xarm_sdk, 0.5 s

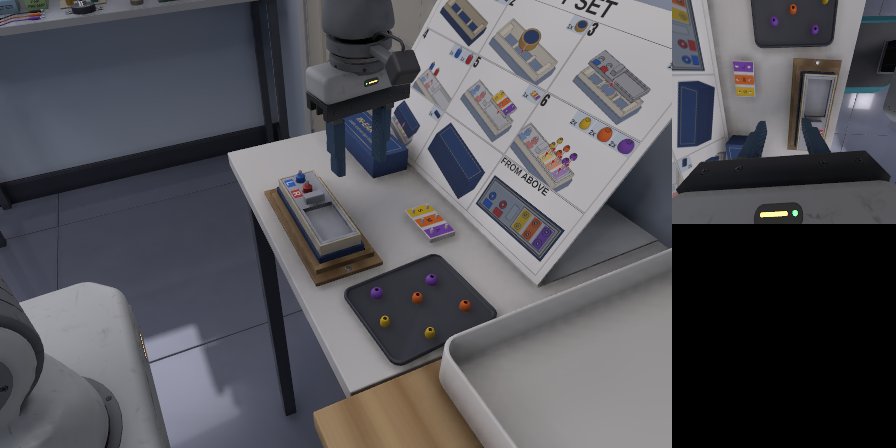R 481 129 96, 0 -1 -100, -100 -7 0, 50. Camera 225 -323 417, 34 69 -64, 89 -46 -2
arm.set_servo_cartesian([480.9, 129.2, 95.8, -179.7, -0.4, -85.9])
arm.set_gripper_position(383)

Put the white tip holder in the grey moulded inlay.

arm.set_servo_cartesian([550.9, 73.6, 55.0, -179.8, 0.0, -92.7])
